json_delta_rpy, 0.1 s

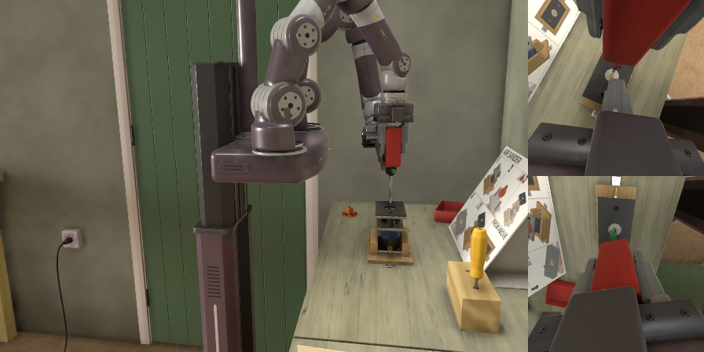R 324 40 300, -1 0 -100, -97 -26 1, 46. L 308 94 245, 17 -64 -75, -96 -27 0, 0. Base. Camera 289 -1278 518, -23 95 -22, 97 23 -3

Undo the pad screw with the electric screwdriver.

{"right": {"position": {"x": 0.1, "y": 1.3, "z": -1.0}, "grip": 0.38}, "left": {"position": {"x": -1.1, "y": 4.0, "z": 0.3}}}
